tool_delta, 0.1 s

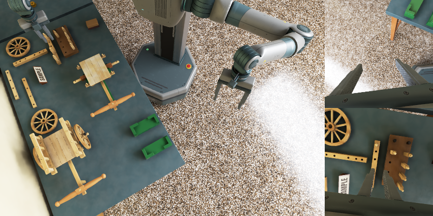R -646 1026 747, -1 100 0, 88 1 48, 26. L 292 917 329, -2 95 -30, -90 11 41, 100. Base. Camera 1136, 0 95 31, 100 0 0

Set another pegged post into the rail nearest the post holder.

R553534503499500500500 L500500500500500500500 B500500500
